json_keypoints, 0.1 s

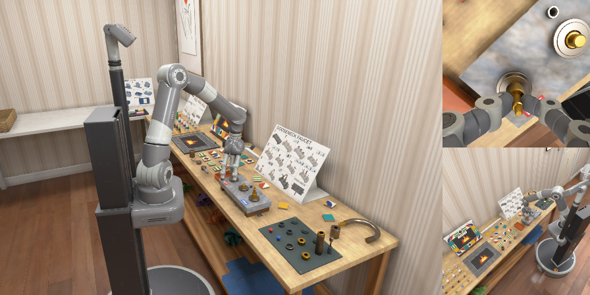R 435 254 114, -5 -8 -100, -47 -88 9, 6, tips 0 -15 174, 30 95 176, 0 14 177, -30 95 176. Base. Camera 159 -1099 822, 14 91 -39, 99 -16 -1
{"arm": {"points": [440.8, 263.9, 233.6, 441.3, 265.6, 112.9, 429.2, 243.1, 115.3], "thumb": [0.0, -14.6, 173.9], "index": [30.3, 95.1, 176.1], "middle": [0.0, 14.3, 176.6], "ring": [-30.3, 95.2, 175.9]}, "base": [0.0, 0.0, 0.000]}

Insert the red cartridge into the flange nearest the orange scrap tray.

{"arm": {"points": [440.4, 263.6, 233.7, 441.3, 266.2, 112.9, 428.4, 242.0, 115.5], "thumb": [0.0, -16.5, 173.7], "index": [30.3, 96.0, 176.1], "middle": [0.0, 16.0, 176.4], "ring": [-30.3, 95.4, 175.6]}}
